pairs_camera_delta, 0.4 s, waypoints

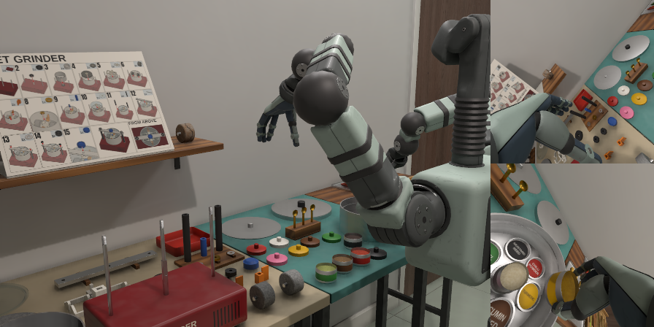R 453 79 1543, 21 89 40, -51 -25 82, 32, tips 12 9 105, 12 70 105, 5 38 53, -8 36 47. L 86 -56 1130, 2 97 23, 64 16 -75, 81, tips 13 10 103, 18 -89 104, 3 -89 105, -11 -90 102. Base. Camera 573, -2 -97 -23

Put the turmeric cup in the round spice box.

R: position x=+14 y=+8 z=+16 rotation rx=+0.2 ry=+1.2 rz=+0.3 grip=-16 thumb thumb_x=+1 thumb_y=+17 thumb_z=-2 index index_x=+1 index_y=-17 index_z=-2 middle middle_x=+0 middle_y=+0 middle_z=+1 ring ring_x=+0 ring_y=+0 ring_z=+0 | L: position x=+1 y=+0 z=+0
